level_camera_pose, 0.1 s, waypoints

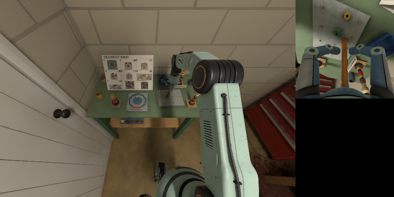R 187 613 539, -1 100 0, 16 0 99, 24, tips 0 -20 133, 17 10 132, -17 10 132. Base. Camera 713, 0 82 58, 100 0 0
R547653385499600500516500599024t500500500i500500500m500500500 B500500500

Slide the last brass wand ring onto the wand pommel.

R547653385499600501516500599028t500498500i502501500m497502501
